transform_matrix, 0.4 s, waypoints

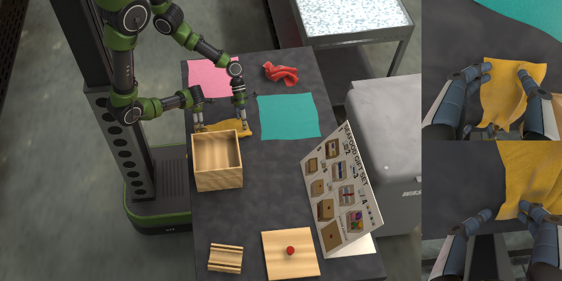R 239 -48 17, 0 -7 -100, 4 -100 7, 45, tips 0 -9 145, 12 54 147, -12 54 147. L 433 -61 18, 2 -12 -99, 15 -98 12, 49, tips 0 57 150, 12 -8 147, -12 -8 147. Base. Camera 300 -1272 1566, -1 58 -81, 99 -8 -7
right matrix: 0.999 0.040 0.002 0.239 0.040 -0.997 -0.067 -0.048 -0.001 0.067 -0.998 0.017; gripper: 0.045; thumb: 0.000 -0.009 0.145; index: 0.012 0.054 0.147; middle: -0.012 0.054 0.147
left matrix: 0.989 0.149 0.016 0.433 0.150 -0.982 -0.116 -0.061 -0.002 0.117 -0.993 0.018; gripper: 0.049; thumb: 0.000 0.057 0.150; index: 0.012 -0.008 0.147; middle: -0.012 -0.008 0.147
base: 0.000 0.000 0.000

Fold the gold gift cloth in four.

right matrix: 0.999 0.034 0.003 0.240 0.034 -0.998 -0.060 -0.049 0.001 0.060 -0.998 0.016; gripper: 0.049; thumb: 0.000 -0.012 0.147; index: 0.012 0.053 0.147
left matrix: 0.990 0.137 0.017 0.433 0.138 -0.984 -0.110 -0.061 0.002 0.111 -0.994 0.018; gripper: 0.015; thumb: 0.000 0.022 0.150; index: 0.012 -0.008 0.146; middle: -0.012 -0.008 0.146
